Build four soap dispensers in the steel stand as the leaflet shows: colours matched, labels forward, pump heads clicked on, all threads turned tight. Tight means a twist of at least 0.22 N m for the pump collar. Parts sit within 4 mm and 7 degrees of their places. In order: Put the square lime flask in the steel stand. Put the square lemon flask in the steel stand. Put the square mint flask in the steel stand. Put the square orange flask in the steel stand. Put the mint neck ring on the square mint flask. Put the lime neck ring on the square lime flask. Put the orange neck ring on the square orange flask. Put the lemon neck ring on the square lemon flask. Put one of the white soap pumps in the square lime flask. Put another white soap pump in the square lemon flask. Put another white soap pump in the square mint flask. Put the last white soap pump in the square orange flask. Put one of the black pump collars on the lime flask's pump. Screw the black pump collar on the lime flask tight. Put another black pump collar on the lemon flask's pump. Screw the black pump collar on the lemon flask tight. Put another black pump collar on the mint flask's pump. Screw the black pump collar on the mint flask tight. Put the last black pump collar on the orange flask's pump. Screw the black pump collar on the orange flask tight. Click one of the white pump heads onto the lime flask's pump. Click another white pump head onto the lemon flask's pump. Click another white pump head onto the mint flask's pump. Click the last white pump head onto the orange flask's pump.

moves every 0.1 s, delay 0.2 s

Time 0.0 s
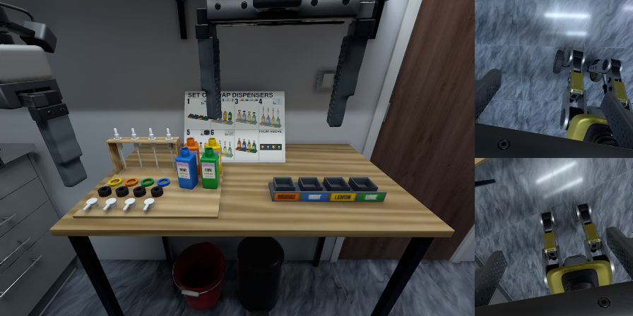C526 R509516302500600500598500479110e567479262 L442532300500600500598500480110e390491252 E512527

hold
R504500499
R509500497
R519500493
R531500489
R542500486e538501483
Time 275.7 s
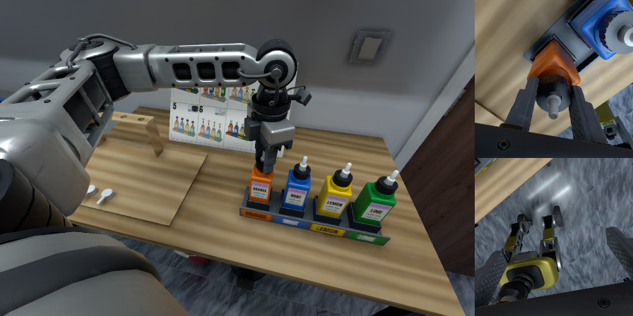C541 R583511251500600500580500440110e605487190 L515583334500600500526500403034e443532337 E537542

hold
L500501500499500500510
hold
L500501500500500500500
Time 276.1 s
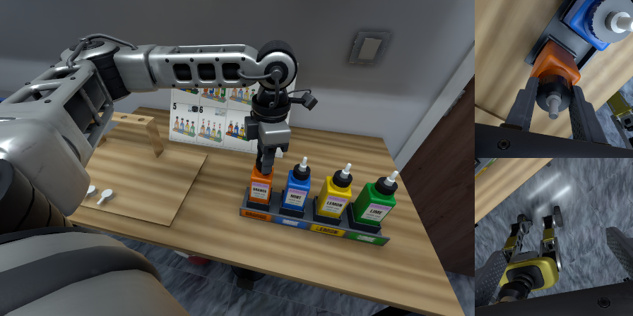C541 R583511251500600500580500440110e605487190 L515583334500600500516500401034e443532337 E537542

hold
L500500500500488500500
L500500500500466500500
L500499500500451501500
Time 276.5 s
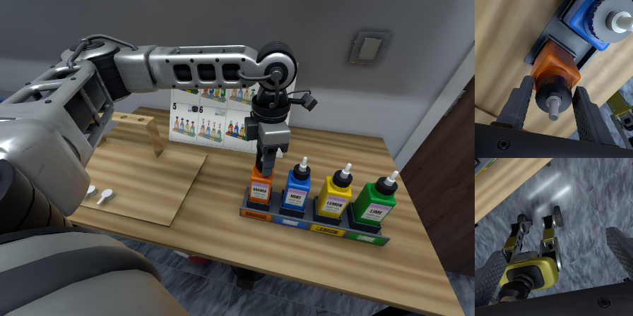C541 R583511251500600500580500440110e605487190 L515583334500600499516499401044e443532337 E537542

Re499500500 L500499500500447501500e500497500
L500500500500447500500
L500500500500446500500
L500500500500446500500
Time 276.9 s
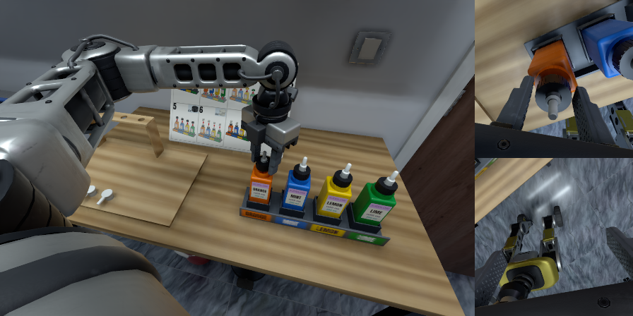C541 R583511251500600500580500440110e605487190 L515583334500600499572500431044e443532337 E537542

L500500500500447500500
L500500500500447501500e500498500
L500500500500446501500
L500499500500446500500
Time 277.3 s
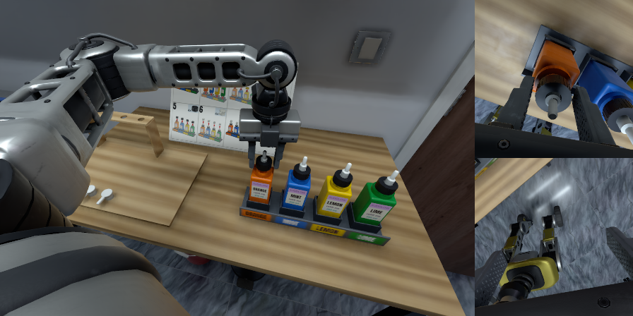C541 R583511251500600500580500440110e605487190 L515583334500600499600500506044e443532337 E537542

L500500500500447500500
Re499500500 L500500500500447500500e500497500
L500500500501446501500
L500499500501446501500
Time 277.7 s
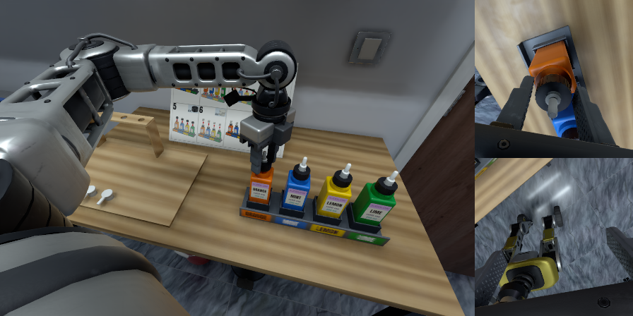C541 R583511251500600500580500440110e605487190 L515583334500600499571500570044e443532337 E537542

L500499500500447500500
L500500500500447500500
L500500500500446500500e500498500
L500500500500446500500
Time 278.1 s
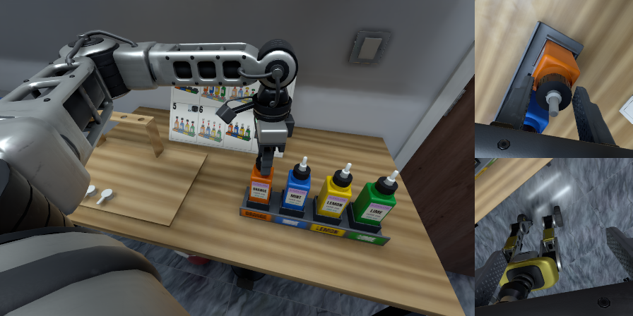C541 R583511251500600500580500440110e605486190 L515582334500600500497500600044e443531337 E537542

L500500500500447500500
L500500500500447501500
Re499500500 L500500500500446501500e501496500
L500500500500446500500
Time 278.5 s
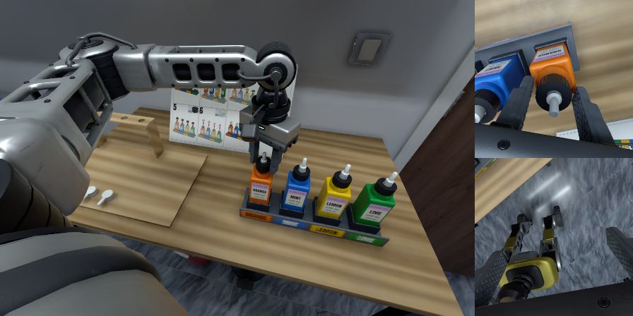C541 R583512251500600500580500440110e605487190 L515583334500600499425501566044e443532337 E537542

L500499500501447500500
L500500500500447501500
L500500500500446501500
L500500500500446500500
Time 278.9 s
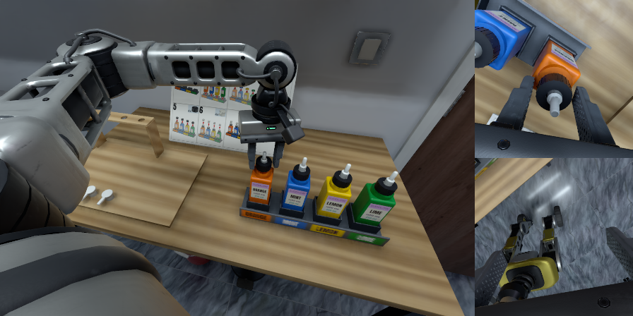C541 R583511251500600500580500440110e605487189 L515583334500600500402500480044e443530337 E537542

L500500500500447500500e499496499
Re501503502 L500500500500459500500
L500499500500480500500e500498500
hold
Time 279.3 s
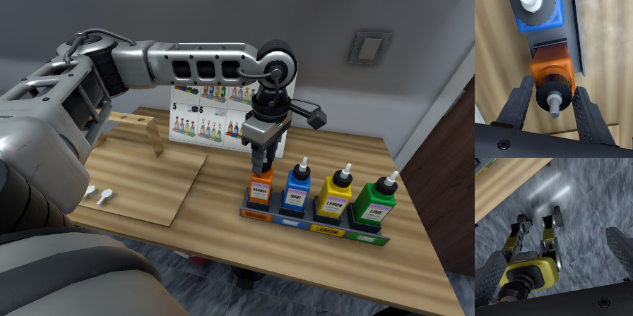C541 R583511251500600500580500440110e605487190 L515582334500600499440500420044e443530337 E537542

hold
L500499500500501500483
hold
hold
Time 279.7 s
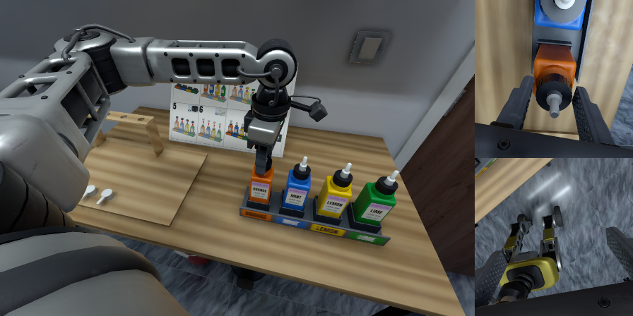C541 R583511251500600500580500440110e605487190 L515582334500600499464500407044e443529337 E537542

hold
L500500500500512500500
L500500500500534500504
L501500500500549500500
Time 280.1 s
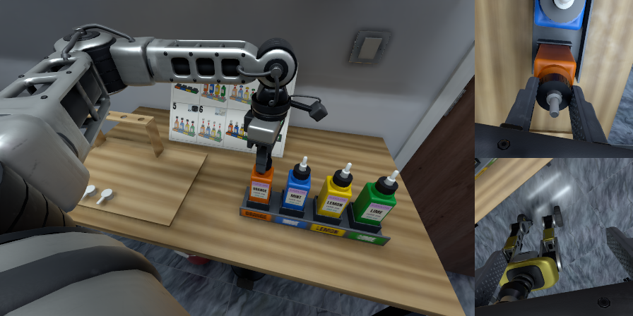C541 R583511251500600500580500440110e605487190 L515582334500600500463500407034e443529337 E537542

L500500500499553500500
L500500500499553500500
L500500500500553499500
L500500499500554499500e499499500
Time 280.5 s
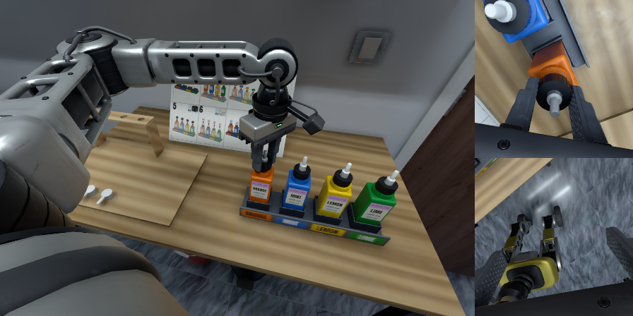C541 R583511251500600500580500440110e605487190 L515582334500600499415500448034e443530337 E537542

L500500500500554500500
L500501500500554500500
L500501500500554499500
L500500500500553499500
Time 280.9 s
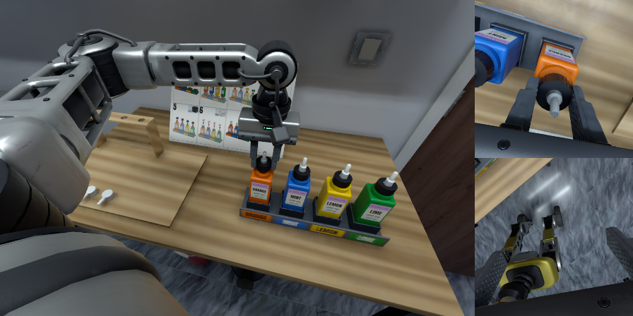C541 R583511251500600500580500440110e606487190 L515583334500600499404500527034e443531337 E537542

L500500500500553499500
Re499500500 L501500500499554500500e500498500
L501500500499554500500
L500500499499554499500
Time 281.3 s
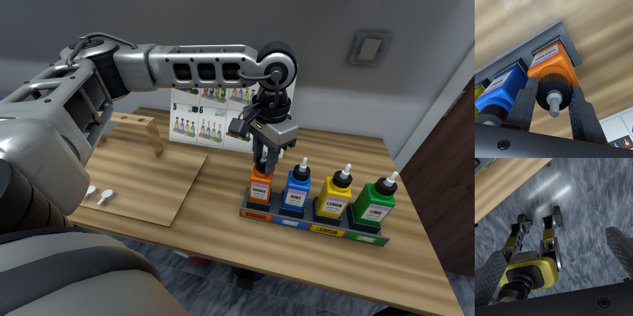C541 R583511251500600500580500440110e606487190 L515583334500600500454500589034e443532337 E537542

L500500499499554499500
L500500499500553499500
L500500500500553500500
Re499500500 L500500500499554500500e500498500
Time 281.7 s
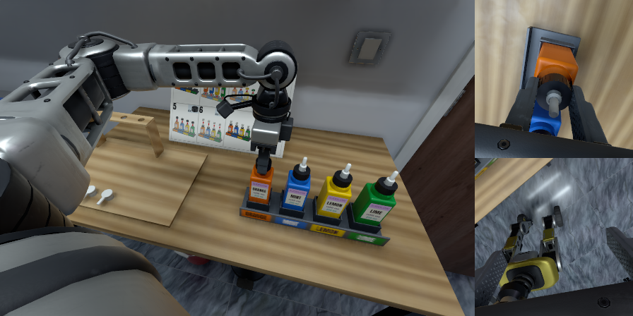C541 R583511251500600500580500440110e605487190 L515583334500600500534500594034e443531337 E537542

L500500500499554500500
L500500500500553500500
L500500500500553500500
L500500500499554500500
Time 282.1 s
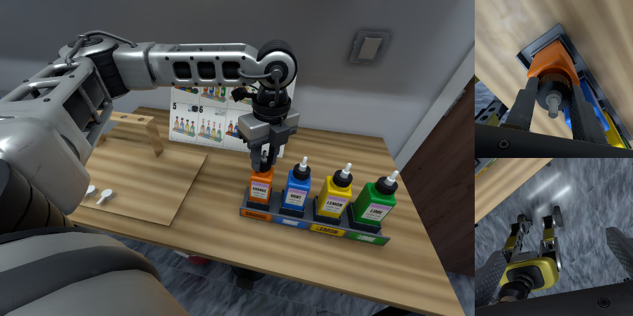C541 R583511251500600500580500440110e605486190 L515583334500600500592500540034e443531337 E537542

L500500500499554500500
L500500499500554499500e500499500
L500500499500554499500
L500500500500554500500
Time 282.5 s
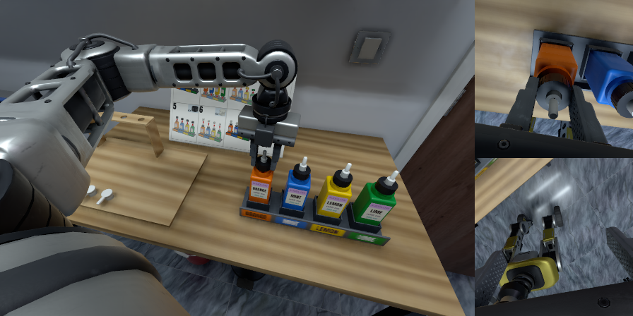C541 R583511251500600500580500440110e605486190 L515583334500600499595500470034e443532337 E537542

L501500500499553500500
L501500500499541500500
L500500499500520499500
hold
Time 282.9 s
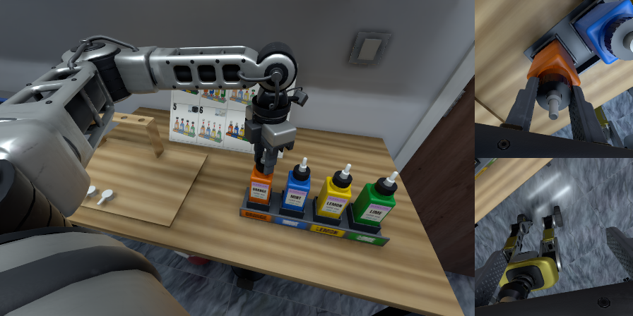C541 R583511251500600500580500440110e605487190 L515583334500600500533500406034e443533337 E537542

L500500500
L500500500499500500500
hold
hold
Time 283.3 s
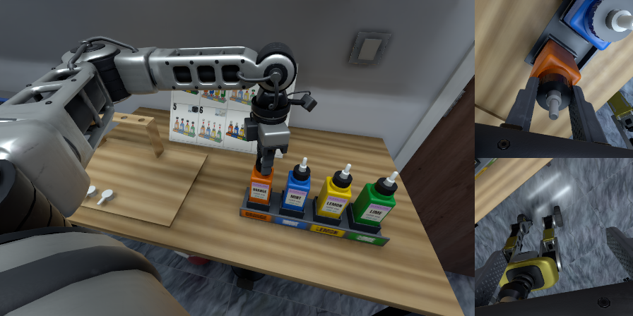C541 R583511251500600500580500440110e605487190 L515583334500600500516500401034e443533337 E537542

L500500500500500500511
hold
hold
hold
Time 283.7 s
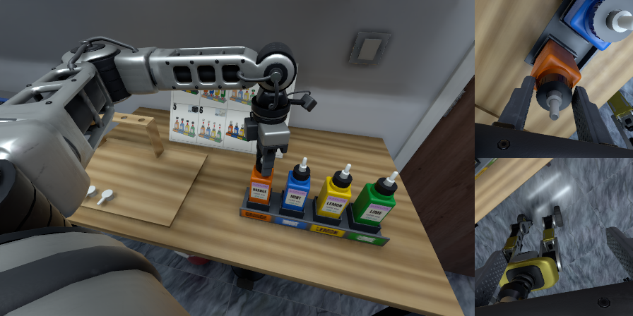C541 R583511251500600500580500440110e605487190 L515583334500600500516500401045e443533337 E537542

L500500500500488500500
L500500500500466500500e501497501
L500500500500451500500
L500500500500447500500
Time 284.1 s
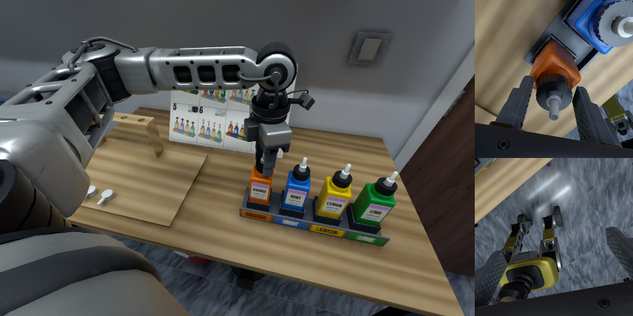C541 R583511251500600500580500440110e605487190 L515583334500600500523500403045e443533337 E537542

L500500500500446500500
Re499500500 L500500500500446500500e500497500
L500500500500446501500
L500499500500446500500
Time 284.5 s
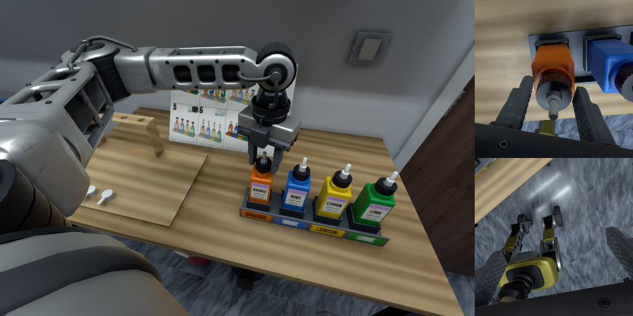C541 R583511251500600500580500440110e605487190 L515583334500600500590500457045e443533337 E537542

L500500500500447500500
L500500500500447500500
L501500500500446500500
L500500500500446500500e500497499
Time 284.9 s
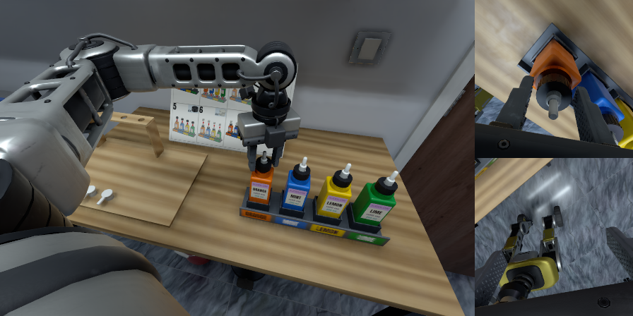C541 R583511251500600500580500440110e605486189 L515583334500600499593500536045e443532337 E537542

L500500500500447501500
L500500500500447500500
L500500500500446500500
L500500500500446500500
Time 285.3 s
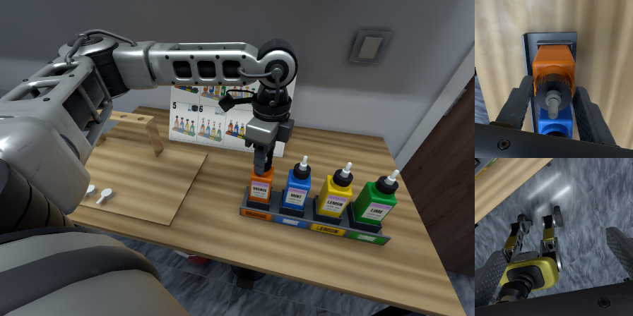C541 R583510251500600500580500440110e605486190 L515582334500600499537501593045e443531337 E537542

L500500500500447501500e500496500
L500500500500447501500
L500500500501446500500
L500500500501446500500
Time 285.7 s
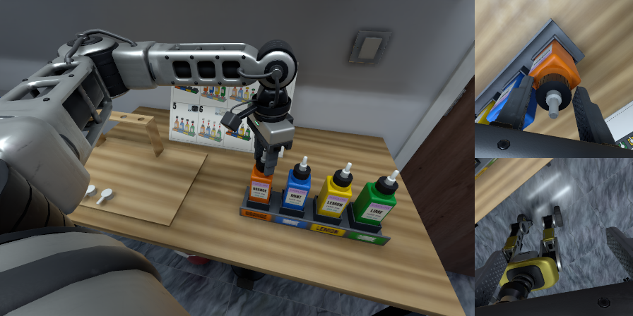C541 R583510251500600500580500440110e605486190 L515583334500600499457501590045e443531337 E537542

L500500500500446500500
L500500500500446501500
L500500500500447501500e499496500
L500500500500447500500
